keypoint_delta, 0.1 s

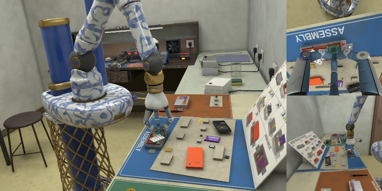R 17 433 869, 0 100 0, 83 0 55, 12, tips 0 -14 133, 12 8 133, -13 7 133. Base. Camera 474, -3 32 95, 100 10 0

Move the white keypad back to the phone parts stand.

R500498500504500502496500497t500500499i500500500m500500500 B500500500
